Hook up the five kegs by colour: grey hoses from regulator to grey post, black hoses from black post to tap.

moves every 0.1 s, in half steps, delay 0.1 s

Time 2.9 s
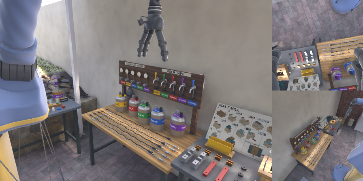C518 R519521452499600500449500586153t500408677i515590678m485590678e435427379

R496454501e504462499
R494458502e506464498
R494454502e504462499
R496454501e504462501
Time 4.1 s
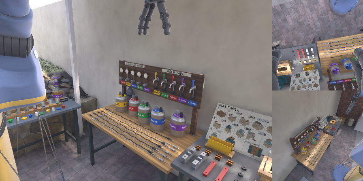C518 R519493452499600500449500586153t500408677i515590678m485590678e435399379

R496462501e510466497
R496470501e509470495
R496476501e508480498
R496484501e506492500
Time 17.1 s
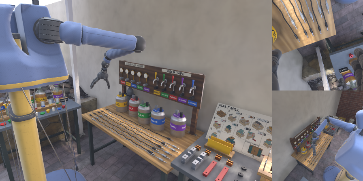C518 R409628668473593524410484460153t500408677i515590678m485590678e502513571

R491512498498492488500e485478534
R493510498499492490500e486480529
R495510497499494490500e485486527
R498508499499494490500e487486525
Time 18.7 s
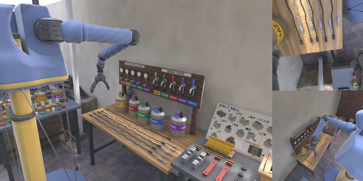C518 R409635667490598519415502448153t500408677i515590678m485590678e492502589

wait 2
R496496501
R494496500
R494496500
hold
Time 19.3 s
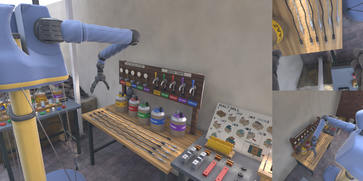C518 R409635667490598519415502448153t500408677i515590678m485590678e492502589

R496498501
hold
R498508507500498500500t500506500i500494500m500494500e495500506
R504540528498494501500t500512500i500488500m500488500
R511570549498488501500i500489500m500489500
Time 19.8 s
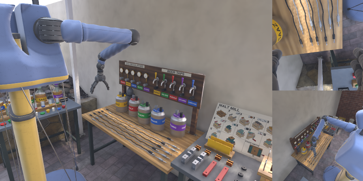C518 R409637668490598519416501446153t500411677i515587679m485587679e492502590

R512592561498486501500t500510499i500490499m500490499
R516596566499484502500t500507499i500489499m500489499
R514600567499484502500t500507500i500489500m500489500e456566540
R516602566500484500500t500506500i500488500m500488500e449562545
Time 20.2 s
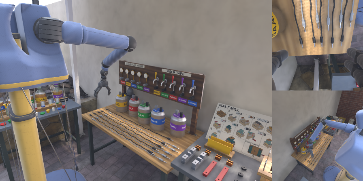C518 R412658682486598514422498437125t500424676i515572678m485572678e485515597

R515600564500486500500t500507500i500487500m500487500e442568544
R518600561500488500500t500507500i500488500m500488500e439570541
R521600556500488500500t500508500i500488500m500488500e434574539
R521594548502492499500t500508500i500488500m500488500e436570532
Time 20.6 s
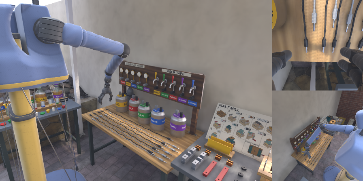C518 R416681696483598511430496429103t500432677i515557678m485557678e472529607

R521578534t500509500i500488496m500488496
R516556520t500509500i500488491m500488491
R509526508t500510500i500487484m500487484
Rt500510500i500488486m500488486
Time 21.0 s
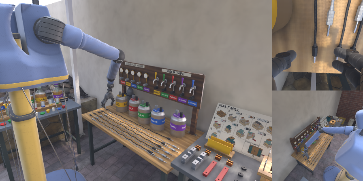C518 R421696702483598511431496427077t500443677i515542672m485542672e461541612

Rt500511496i500489491m500489491
Rt500512489i500490496m500490496
R498498501500500500500t500512485i500494499m500494499
Rt500512486i500494500m500494500
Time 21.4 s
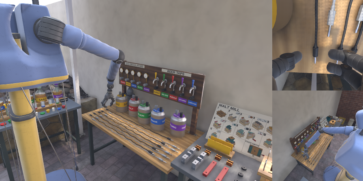C518 R420697702483598511431496428049t500457670i515528660m485528660e461542612

Rt500510491i500495500m500495500
Rt500508496i500495500m500495500
Rt500506499
Rt500505500
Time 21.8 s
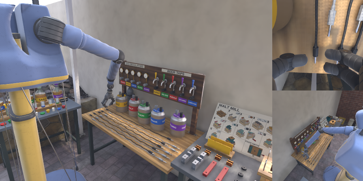C518 R420697703483598511431496428031t500470658i515523660m485523660e461542612

hold
R499516502t500504499i500497499m500497499e487528498
R500544506500498500500t500504500i500500499m500500499e470558497
R499560504t500503499i500497499m500497499e460564499
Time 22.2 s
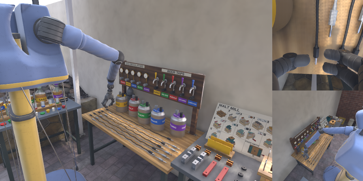C518 R420700703482598511431496427024t500474658i515521660m485521660e460544611

R499554504t500506497i500495498m500495498
R499536502t500501501i500501501m500501501
Rt500500501
R499500498t500498502
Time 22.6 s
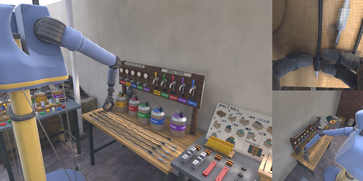C518 R421710704482598511432496427018t500478657i515518659m485518659e453555612

Ri500503501
Rt500501500i500500501m500499500
Rt500506500i500496501m500495500
R498498501
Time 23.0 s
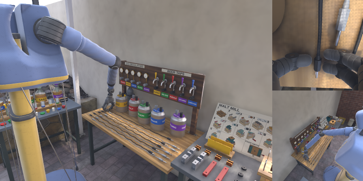C518 R421710704482598511432496427021t500478658i515520659m485521660e453555612

R498498501i500496500m500495500
Rt500503500i500495500m500495500
Rt500503500i500495500m500495500
Rt500498500m500501500
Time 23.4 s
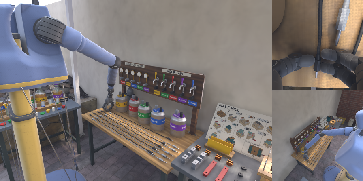C518 R421710704483598511432496427010t500483659i515515660m485515660e453555612

Ri500495501m500501500
Ri500495500
Ri500495500
Ri500495500
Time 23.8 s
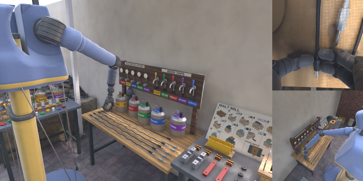C518 R421710704483598511432496427010t500481659i515510660m485516660e453555612

Ri500495500
Rt500506497i500497498m500496498
Rt500516492i500490494m500488494
Rt500523486i500484489m500481489
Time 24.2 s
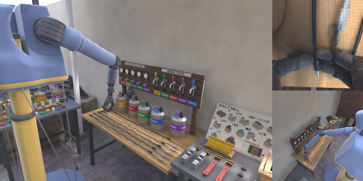C518 R421710704483598511432496427008t500481658i515507660m485515660e453555612

Rt500522486
R498500499t500522485i500482488m500481489
Rt500523484i500481487m500480488
hold
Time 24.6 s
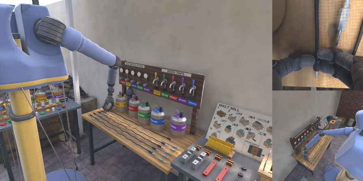C518 R421710704482598511432496427006t500483658i515508660m485514660e453555611

Rt500524484
hold
hold
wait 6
R489468491
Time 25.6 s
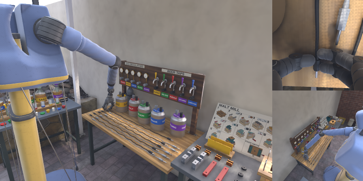C518 R421710704482598511432496427006t500484659i515508660m485514660e453555611

R480430483500502500500
R476398476500512500500t500522485i500482489m500481490
R476388468500524500500t500524483i500480487m500479488e570440469
R482396468500540500500e564454462
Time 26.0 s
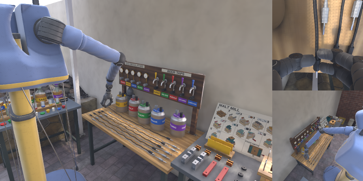C518 R417694700484598513427497432005t500484659i515508660m485514660e463546608

R487410471500554500500e552476459
R488420472498560501500e541486463
R490422474499560502500e533488469
R488424474500560500500
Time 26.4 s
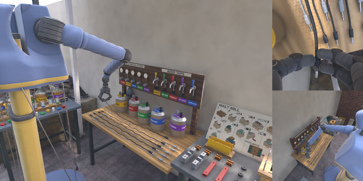C518 R414674693491598519406498466005t500484659i515508660m485514660e476539599

R488424472500560500500
R488424472498560501500
R488422474498560499500e506484500
R488424474498560499500e501478510
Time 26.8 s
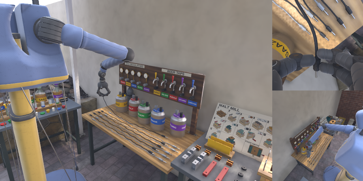C518 R413657687500598521401497512005t500484659i515508660m485514660e482536593

R488422474498560499500e496476516
R491424476498560499500e494454527
R493426475498562499500e490408545
R498436473498560499500e486376552
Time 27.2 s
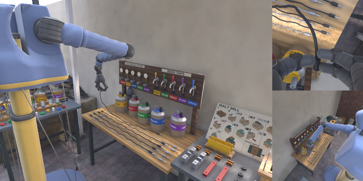C518 R412641681510598519416498555005t500484659i515508660m485514660e482529596

R508442472498560499500e485368546
R520452469498560499500e484374536
R529460466496562501500e491408517
R540470465496560501500e510470491
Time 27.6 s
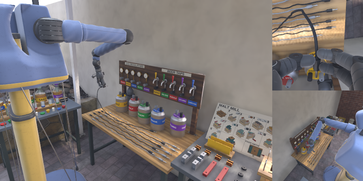C518 R415629675518598513449498586005t500484659i515508660m485514660e479502606

R551480462498562501500e527504471
R563490460499562502500
R570496460497560505500
R572498455497558509500
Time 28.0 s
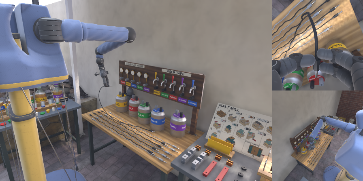C518 R428626666520598503494498600005t500484659i515508660m485514660e484498600

R573496457500556515500t500523484i500481488m500480489
R571496458504552522500t500520487i500483490m500482491e571520389
R569498458508548527500e572522372
R568498461511542528500i500484490m500483491
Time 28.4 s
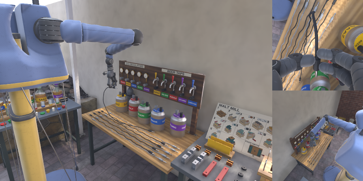C518 R444626657506600498536499593005t500483660i515508661m485514661e497502581

R562498463515536529500t500522485i500482488m500481489
R556496464517534528500t500520487i500484490m500483490
R554498465519532528500t500522485i500482488m500481489
R553498467523532527500t500521486i500483489m500482490e530540343
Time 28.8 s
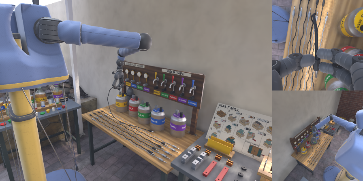C518 R458626649486598510561501579005t500483660i515507661m485514661e511509549

R554500465525532526500t500523484i500481488m500481488e520540337
R554498463526532525500t500525482i500479486m500479487e508544339
R556500462528532523500e497546338
R557502462532534522500e486546337
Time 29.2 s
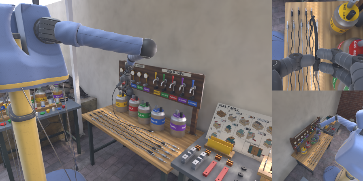C518 R470626641473590533579502562005t500483660i515507661m485514661e515517515

R557500462535534521500m500478487e476542336
R560500457539538520500e464542331
R563500454543540518500
R565502453544540516500
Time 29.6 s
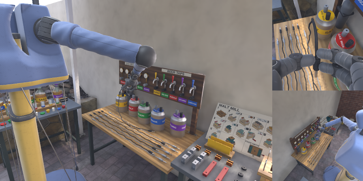C518 R484626633473574562592502538005t500483660i515507661m485514661e511526481

R563502454545540511500
R565504458546542507500
R564504462547542503500e451540419
R575508478546540501500e463550459
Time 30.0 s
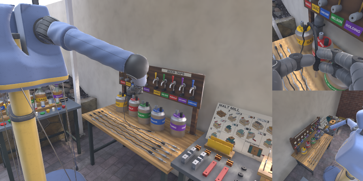C518 R500626624491548587600502509005t500483660i515507661m485514661e499534453

R594514499543538497500
R597518529532528497500
R586520556520516496500
R570516565510508497500e510546568
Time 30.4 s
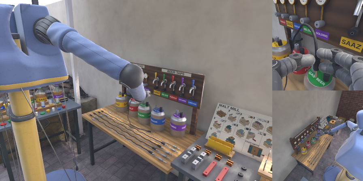C518 R521628626512524596599502487005t500483660i515507661m485514661e494546450

R548512556504504499500e512528561
R526504536
R504500513
Rm500479487
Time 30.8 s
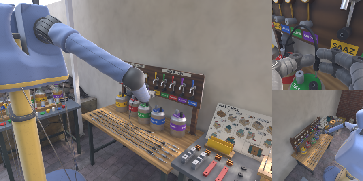C518 R531631635514521597599502485005t500483660i515507661m485514661e496552461

Rt500522485i500482489m500481489
Rt500520487i500484490m500484490
hold
R497498503
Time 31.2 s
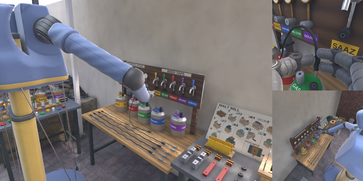C518 R531631635514521597599502485005t500483660i515507661m485513661e496553462

R497498503
R499496502
hold
hold
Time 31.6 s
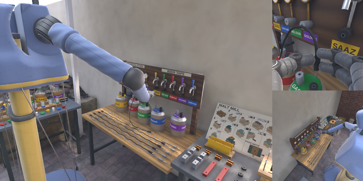C518 R531631636515521597599502485005t500483660i515507661m485513661e496553462

hold
R491502498502500499500
R485510498506502498500
R487532500
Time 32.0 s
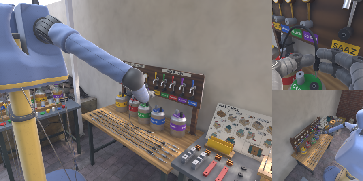C518 R530632636515520597599502485005t500483660i515507661m485513661e496553462

R496548499
R498540501
R498518501
R496510499e503502510
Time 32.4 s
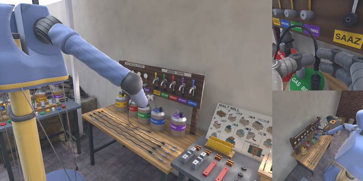C518 R530641636515519597599502484005t500483660i515507661m485513661e493560465

R496508499e503502510
Re499504504
hold
hold
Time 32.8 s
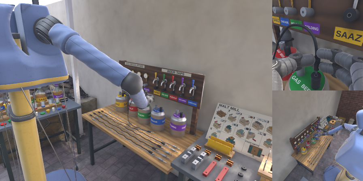C518 R529642636515519597599502484005t500483660i515507661m485513661e493560466

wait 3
R498496499
hold
hold
R495506497
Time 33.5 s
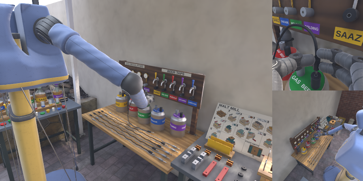C518 R529642635515519597599502484005t500483660i515507661m485513661e493560466

R495514497
R497518497
R497526497t500522485i500482488m500482489
R498528499t500524483i500481487m500480488
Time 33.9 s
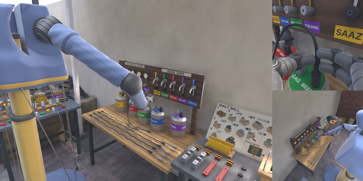C518 R529644635515518597599502484005t500483660i515507661m485514661e493561466

R497528497t500526482i500479486m500478487
R497530497t500526481
R497528497
hold
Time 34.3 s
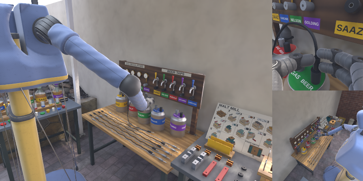C518 R529648636515518597599502484005t500483660i515507661m485513661e492564468

R498512492498500499500
R498506492
R499502490
Rt500527480i500478485m500478486
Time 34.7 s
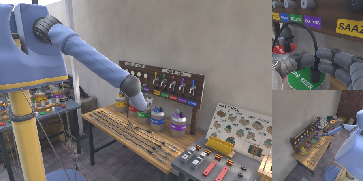C518 R529648636515519597599502484005t500483661i515507662m485513661e492564468

hold
R500502492
hold
Rt500528480
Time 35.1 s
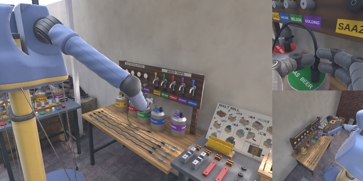C518 R529648636515519597599502484005t500483661i515506662m485512662e492564468

R500502492t500524483i500483487m500482488
R500500492t500511492i500498494m500495494
R502498491t500497498i500512498m500507498
R502494491t500494499i500515498m500510498
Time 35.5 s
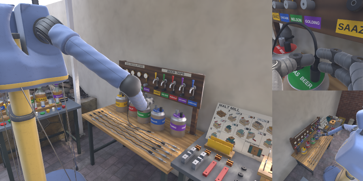C518 R529648636515519597599502484005t500483661i515507662m485512662e492564468

R500484494t500492499i500514499m500511500
R496474501t500495499i500508500m500506501
R497470503i500502501e510484497
R497468503
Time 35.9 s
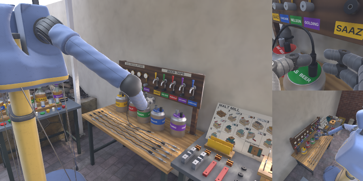C518 R529646635515519597599502484023t500476659i515522659m485521659e492562466

R496476501
hold
hold
R493496462500498500500
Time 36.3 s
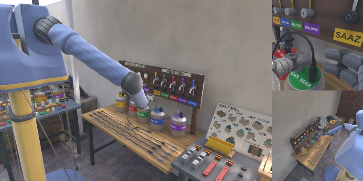C518 R529641635515519597599501484023t500477658i515521660m485522660e494559465

R487494422496496501500
R492494392486490502500e498434425
R502494380473484502500e507406425
R514492381461476503500
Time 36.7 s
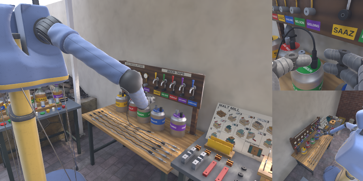C518 R528641620512524596599502487023t500477658i515521660m485522660e493552453

R522496387455472503500
R532502392450468500500
R540514398449468497500e524428503
R549524406448468493500e533444532
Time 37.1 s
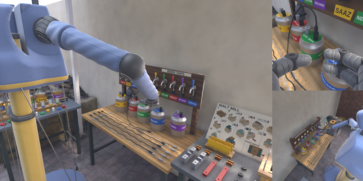C518 R532642595494552585600501506023t500477658i515521660m485522660e495531442

R557536412447468491500e540460557
R561544419447468489500
R565548424448468486500
R569552425449468482500
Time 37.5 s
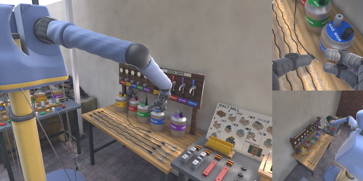C518 R544652574482580558596501528023t500477658i515521660m485522660e501521450

R570556427448468480500e543490615
R569556429451468477500e538494614
R569558429452468473500e530502608
R568562427453470470500e522514600
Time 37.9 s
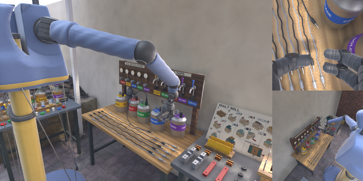C518 R560665556485596523587501550023t500477658i515521660m485522660e509519470

R565564430457470467500e517524593
R558576437461472468500
R549586448469476472500
R531582465482484480500
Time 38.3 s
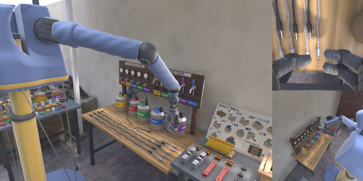C518 R575681540505600492574502568023t500477658i515521660m485522660e513523487

R511566488493494490500
R501538498
hold
hold
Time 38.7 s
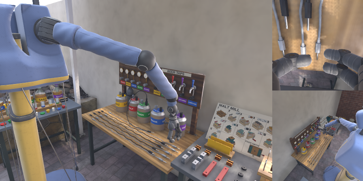C518 R579697535513598484569502572023t500477658i515521660m485522660e511533495

R496496501
hold
R498514501e498520530
R498532501500502500500
